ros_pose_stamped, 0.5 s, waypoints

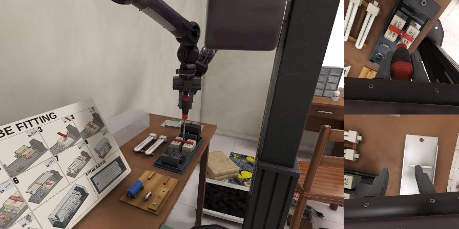R 335 -285 153, 41 11 -91, 26 -97 0, 46. L 241 -97 205, 0 1 -100, -90 -44 -1, 29. Base. Camera -16 635 454, 37 -86 -35, -91 -40 2
right_pose: {position: {x: 0.3348, y: -0.2847, z: 0.1526}, orientation: {x: -0.968, y: -0.128, z: -0.213, w: 0.028}}
right_gripper: {position: 0.0458}
left_pose: {position: {x: 0.2410, y: -0.0972, z: 0.2053}, orientation: {x: -0.849, y: 0.529, z: 0.001, w: 0.004}}
left_gripper: {position: 0.0292}
base: {forward: 0.0000, left: 0.0000, turn_left: 0.000}

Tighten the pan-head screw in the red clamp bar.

right_pose: {position: {x: 0.3352, y: -0.2847, z: 0.1529}, orientation: {x: -0.968, y: -0.128, z: -0.213, w: 0.028}}
left_pose: {position: {x: 0.2433, y: -0.0965, z: 0.2017}, orientation: {x: -0.479, y: 0.878, z: 0.000, w: 0.004}}
left_gripper: {position: 0.0199}
